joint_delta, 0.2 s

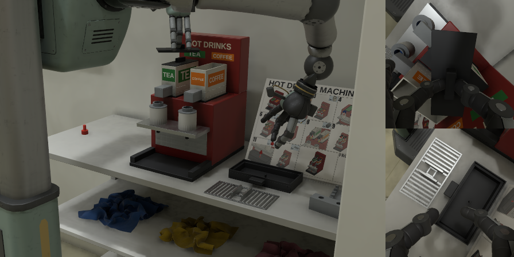R joints 83 49 -105 72 -72 26 72, 525 -323 151, -21 35 -91, 75 65 8, 28, tips 0 -24 144, 23 102 129, 0 22 146, -23 103 129. L joints 121 13 -119 84 -71 32 24, 581 76 381, -1 0 -100, 71 71 0, 7, tips 0 14 144, 23 -79 145, 0 -11 146, -23 -86 142. Torso joints 844. Base. Camera -630 -861 576, 77 56 -30, 59 -81 2

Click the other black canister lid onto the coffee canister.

R500500500500500500500501t500500500i500500500m500500500r500500500 L478445511438491508659493t500476487i500500500m500536477r500499500 B500500500
